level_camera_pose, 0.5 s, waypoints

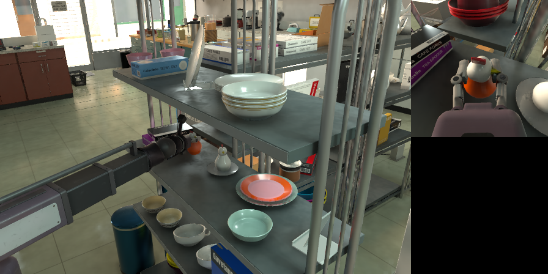R -67 496 1169, 45 18 87, 89 0 -46, 31. Camera 599, -2 39 92, 100 4 0
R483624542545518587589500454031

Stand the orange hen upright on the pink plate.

R489623517552516584585500447000
